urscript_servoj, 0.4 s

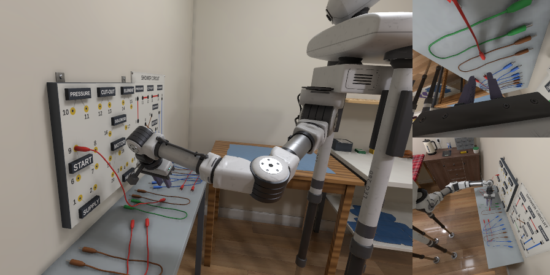R joints -55 70 78 84 -103 -96 83, 756 23 886, -21 -52 -83, 92 -38 1, 26. Torso joints 661. Base. Camera 618 771 1247, 0 -97 -24, -100 -1 6
servoj([-0.9606, 1.2257, 1.3593, 1.4647, -1.7958, -1.6726, 1.4491])
rq_move(194)
set_torso([0.661])
set_base([0.000, 0.000, 0.0000])

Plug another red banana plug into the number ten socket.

servoj([-0.9123, 1.2148, 1.3747, 1.3830, -1.7732, -1.6558, 1.5104])
set_base([0.000, 0.000, -0.0002])
